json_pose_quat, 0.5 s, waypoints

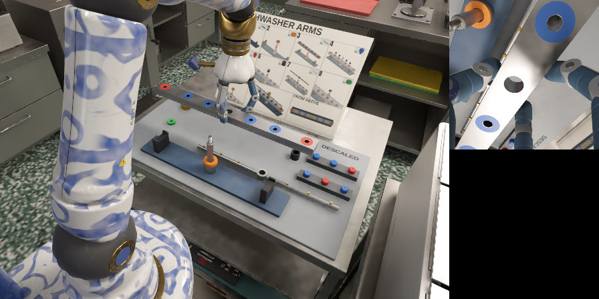R 485 18 164, -5 -1 -100, 100 -1 -5, 44, tips 0 -32 151, 24 14 147, -26 14 147. Base. Camera -49 -270 598, 64 36 -68, 51 -86 3
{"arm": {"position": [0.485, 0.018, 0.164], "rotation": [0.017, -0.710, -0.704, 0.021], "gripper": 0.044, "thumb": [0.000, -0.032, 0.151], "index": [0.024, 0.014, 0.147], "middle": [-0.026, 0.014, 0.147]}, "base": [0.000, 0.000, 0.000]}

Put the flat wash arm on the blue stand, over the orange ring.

{"arm": {"position": [0.433, 0.024, 0.175], "rotation": [0.021, -0.709, -0.704, 0.025], "gripper": 0.029, "thumb": [0.000, -0.023, 0.148], "index": [0.021, 0.008, 0.145], "middle": [-0.022, 0.008, 0.146]}}
